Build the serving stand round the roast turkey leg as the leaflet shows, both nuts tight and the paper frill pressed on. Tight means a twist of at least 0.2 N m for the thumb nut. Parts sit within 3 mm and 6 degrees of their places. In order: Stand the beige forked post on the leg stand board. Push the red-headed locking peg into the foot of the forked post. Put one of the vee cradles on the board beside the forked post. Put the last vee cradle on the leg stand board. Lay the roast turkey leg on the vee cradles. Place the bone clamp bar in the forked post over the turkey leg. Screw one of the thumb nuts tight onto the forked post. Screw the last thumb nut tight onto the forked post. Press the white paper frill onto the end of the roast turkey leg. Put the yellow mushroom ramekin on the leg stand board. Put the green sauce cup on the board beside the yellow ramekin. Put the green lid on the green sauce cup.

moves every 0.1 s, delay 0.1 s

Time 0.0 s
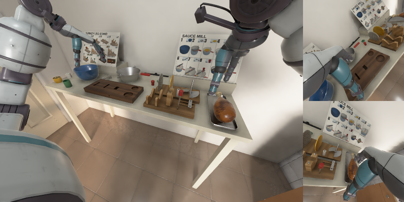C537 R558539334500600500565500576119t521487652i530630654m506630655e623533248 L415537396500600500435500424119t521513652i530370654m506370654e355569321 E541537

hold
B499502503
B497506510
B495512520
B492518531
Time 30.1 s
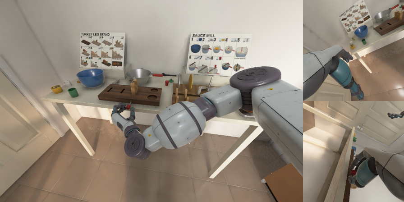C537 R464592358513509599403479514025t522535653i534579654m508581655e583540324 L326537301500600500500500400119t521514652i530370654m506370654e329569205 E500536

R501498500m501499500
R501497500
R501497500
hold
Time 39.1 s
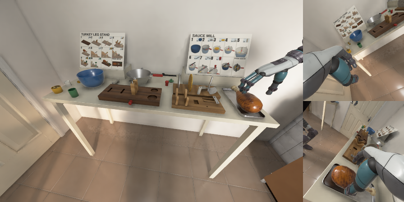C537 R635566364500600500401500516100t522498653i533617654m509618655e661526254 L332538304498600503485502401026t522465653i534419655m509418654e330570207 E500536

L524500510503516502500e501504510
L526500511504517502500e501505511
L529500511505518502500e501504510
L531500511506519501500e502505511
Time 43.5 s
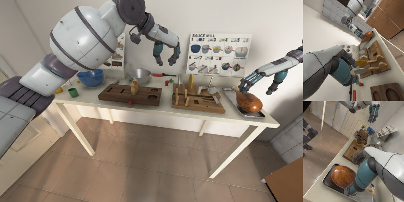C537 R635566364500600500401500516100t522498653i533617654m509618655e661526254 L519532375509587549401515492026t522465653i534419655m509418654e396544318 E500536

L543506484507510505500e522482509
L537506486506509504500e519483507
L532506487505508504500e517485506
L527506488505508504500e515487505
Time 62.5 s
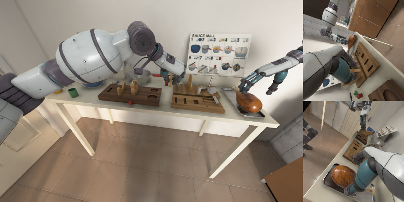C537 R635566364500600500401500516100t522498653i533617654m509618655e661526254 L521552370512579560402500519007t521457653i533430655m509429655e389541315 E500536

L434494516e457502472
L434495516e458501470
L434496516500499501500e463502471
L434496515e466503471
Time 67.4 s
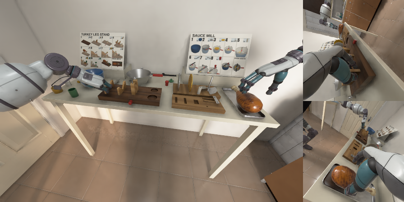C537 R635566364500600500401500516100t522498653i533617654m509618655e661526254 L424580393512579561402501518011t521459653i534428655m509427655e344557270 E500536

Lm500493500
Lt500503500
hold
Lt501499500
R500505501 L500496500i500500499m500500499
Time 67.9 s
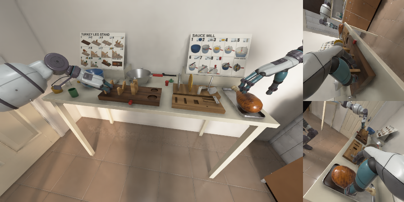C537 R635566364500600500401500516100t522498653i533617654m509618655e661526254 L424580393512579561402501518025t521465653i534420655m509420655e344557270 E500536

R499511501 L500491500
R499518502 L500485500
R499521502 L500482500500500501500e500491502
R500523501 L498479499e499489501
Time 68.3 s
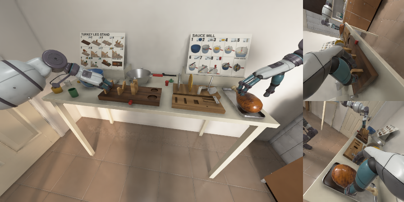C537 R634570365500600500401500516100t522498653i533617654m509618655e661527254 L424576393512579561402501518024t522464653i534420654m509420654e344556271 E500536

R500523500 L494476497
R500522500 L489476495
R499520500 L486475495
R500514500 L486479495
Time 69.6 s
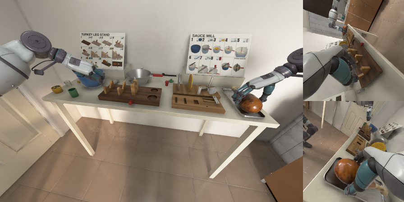C537 R634583365500600500401500516095t522500653i533615654m509616655e662531254 L418561390511579561402500518024t522464653i534420654m509420654e342550269 E500536

Rt499510500i500489500m500490500
Rt499499500i500499500m500490500
Rt500513500i500493500m500496499
Rt501528499i499487500m499491498
Rt502540496i499482499m499486497
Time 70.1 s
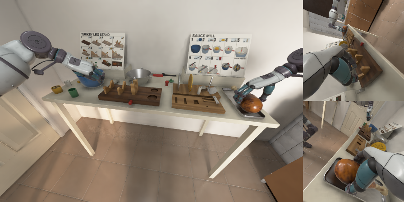C537 R634583365500600500401500516084t521504653i534608654m509608655e662531254 L418561390511579561402500518024t522464653i534420654m509420654e342550269 E500536

Rt502537497
R500497500t503538495i499479499m500482497 L497500502500497498500t500504500i500496500m500496500
R499491500t503536495 L492499507499490496500t500507500i500493500m500493500
R499475500e499490502 L485498512497481494500e495494493
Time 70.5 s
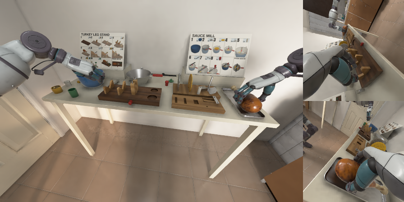C537 R634583365500600500401500516077t521509654i534606654m509607654e662531254 L417561390511579561401501517026t522465653i534419654m509419654e342550269 E500536

R499452500e497485504 L481496516496474492500
R492437501500501500500e496482504 L478495518495470490500
R479437503500505500500e496482505 L477496518495469490500
R461450508500509500500e496484504 L477496520496469490500
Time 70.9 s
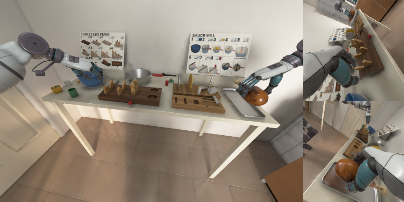C537 R634568365500600500401500516077t522509654i534606655m509607654e661527255 L410560396500582558402511485037t521471653i534413654m509413654e340548266 E500537

R446467511500512500500e496488506 L477497520496469490500
R436481513500514501500e496491506 L477497521496468490500
R433489513500515501500e496493506 L477495521496468490500
R432492513500516501500e494492510 L477495521496469490500
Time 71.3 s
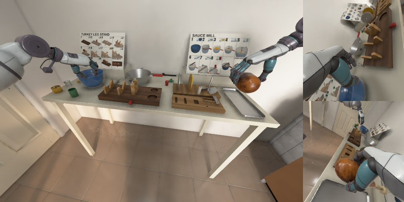C537 R615553369500600500405501531077t522509654i534606655m509607654e659521257 L400559404488587549420520444037t521471653i534413654m509413654e340545266 E500536

R431494513501516501500e492492514 L477495521496469490500
R431494513501516501500e490490516 L476497521495468491500
R431495513501515501500e487488520 L476496521495468491500
R432494514501515501500e484483522 L476495521495468491500
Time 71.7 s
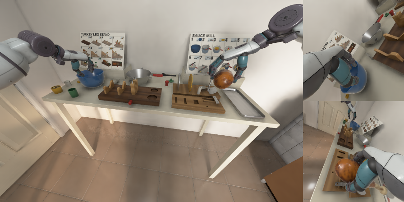C537 R587551374500600499414501552077t522509654i534606655m509607654e656518263 L391558412483592535454524415037t521471653i534413654m509413654e343543271 E500536

R432494513501515501500e481480524 L475496521496468491500
R431493513501516500500e476479529 L475496522496468491500
R431494513501516500500e473478530 L475496521495468491500
R431494514501516500500e469476531 L475496522495468491500
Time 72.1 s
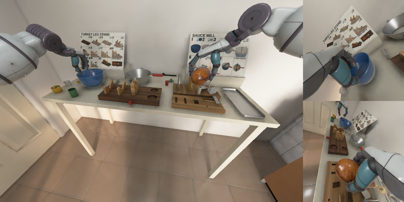C537 R560550379500600499427501569077t522509654i534606655m509607654e648510273 L381557420484596521497521402037t521471653i534413654m509413654e349541280 E500537

R431495514501515501500e464473532 L475496522495469491500
R431494513501515500500e461483536 L475496521495469492500
R431494513502516500500e458487537 L474495520495468492500
R431494513502516500500e452485537 L476497519495471492500
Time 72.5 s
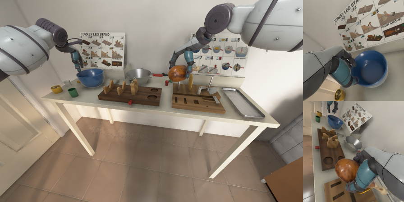C537 R533548385500600498444501583077t522509654i534606655m509607654e634501287 L372555428491599508541510409037t521471653i534413654m509413654e360538293 E500536

R431494514501516500500e446478534 L480497516496475494500
R431494513501516500500e441477532 L487498510497483496500
R431494513501516500500e437479530 L494498504
R431494513501515500500e434481527
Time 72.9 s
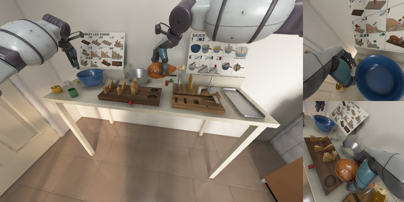C537 R506547390500600499464501593077t522509654i534606655m509607654e612494301 L364554434501600500569499428037t521471653i534413654m509413654e373532304 E500536

R431493513501515500500e430482524 L499499499
R431493513501516500500e425484521
R432494514501516499500
R432495514501516499500e423506520
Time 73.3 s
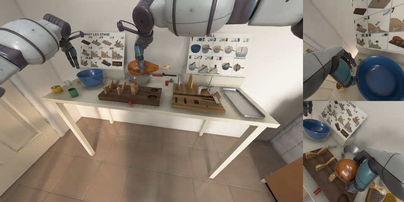C537 R479545395499600499485501599077t522509654i534606655m509607654e585487312 L363554435500600500571499429037t521471653i534413654m509413654e374531305 E500536

R432495514501516499500e420510516
R433500513501516500500e418510510
R435509512502515500500e417511505
R450524509502511499500e438530509
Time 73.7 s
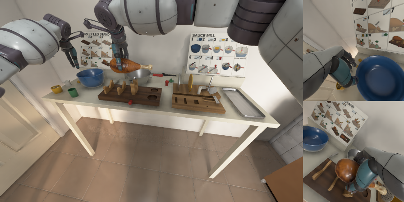C537 R452544400500600498507502600077t522510654i534606655m509607654e553489318 L364554435500600500571500429037t521471653i534413654m509413654e374531304 E500536

R473542505501506499500e471549515
R494546504e498553516
R503533503e504535511
R502513501e503517505
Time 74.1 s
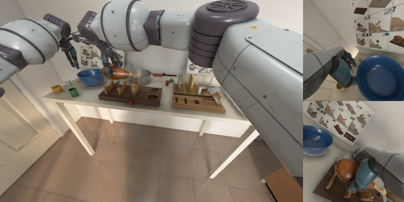C537 R438558403500600499517501598077t522509654i534606655m510607654e538505323 L363554434500600500571499429037t521471653i534413654m509413654e374531305 E500536

R499502497
R498500497t503536495i497480498m499484498
R500500499
hold
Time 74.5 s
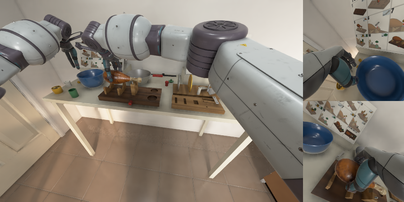C537 R438563403500600500517500599077t522510654i534606655m509607654e538511325 L364555435500600500571500429037t521471653i534413654m509413654e374532305 E500536

hold
hold
hold
hold
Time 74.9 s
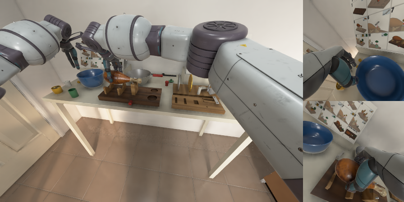C537 R438563403500600500517500598077t524509654i533606655m509606655e538511324 L364555435500600500571500429037t521471653i534413654m509413654e374532305 E500537

hold
hold
R499500498500499498500
R498501495500499496500t500536494i499480498e493506501
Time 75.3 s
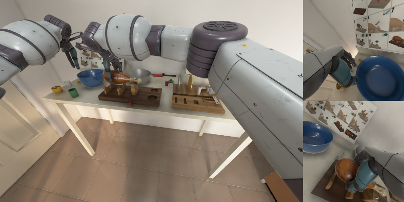C537 R438563403500600500517500599077t524509654i533606655m509606655e538511324 L364555435500600500571500429037t521471653i534413654m509413654e374532305 E500536

R497503493499499495500e492511502
R498503494499499495500e492510501
R499504497e497506500
R500503499e499502500
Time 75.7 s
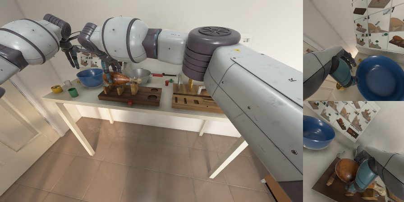C537 R438564401506600499516500599077t522509653i533606654m509606655e536513325 L364555435500600500571499429037t521471653i534413654m509413654e374531304 E500536

R500504499t501535495e500502500
R500504499e500501500
R500504499t501534496i499481499m500485498
R500505500
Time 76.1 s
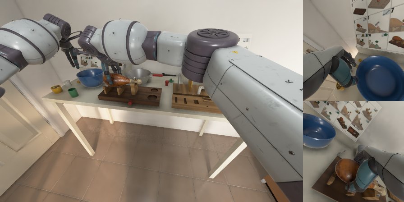C537 R438567401506600499515500599077t522509653i533606654m509606655e536514325 L364554435500600500571500429037t521471653i534413654m509413654e374531305 E500536

R500505500
R500505499
R500503499
Rt501535495m500484497
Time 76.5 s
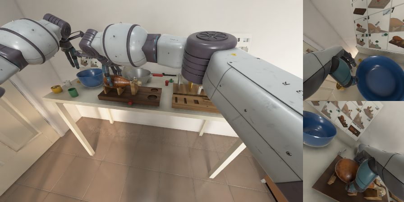C537 R438570401506600499515500599077t522509653i533606655m509606655e536516325 L364554435500600500571500429037t521471653i534413654m509413654e374531305 E500536

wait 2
R500500500t500518499i499490500m500492499
R500499500t500499500i500499500m500499500
Ri500501500m500501500
hold
Rt500501500i500501500m500501500
Rt500501500
Rt499497500i500503500m500504500
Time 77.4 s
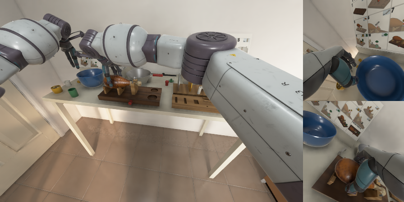C537 R438570401507600499516500599084t523506653i534610655m509610655e536516325 L364554435500600500571500429037t521471653i534413654m509413654e374531305 E500536

Rt499493500i500507500m500507499
Rt499490500i500512500m500511499
Rt499493500i500508500m500507500
Rt500498500i500502500m500502500
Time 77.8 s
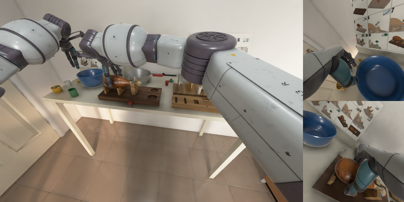C537 R438569401507600499515500599103t521497653i534620655m509619654e536516325 L364554435500600500571500429037t521471653i534413654m509413654e374531305 E500536

Ri500498500
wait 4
R500496500
R500488500
R507479498
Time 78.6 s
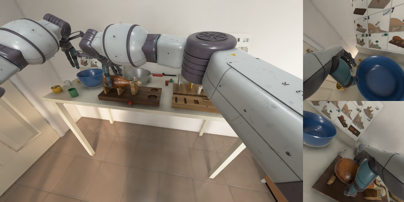C537 R438569401507600499515500599103t522496653i534619655m509619654e536516325 L364554435500600500571500429037t521471653i534413654m509413654e374531305 E500536

R518475496
R536479493e538484500
R554489490e558489500
R567497489500500501500e571496499
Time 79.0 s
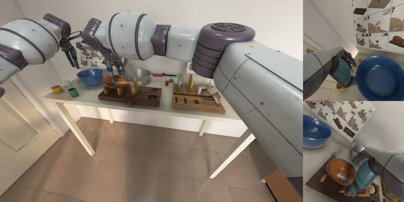C537 R447560399507600499515499599103t522496653i534619655m509619654e543512325 L364554435500600500571499429037t521471653i534413654m509413654e374532305 E500536

R572502488499501501500e576502495
R572502488499501501500e573502491
R570501487e569501487
R570501486499500501500e568502483
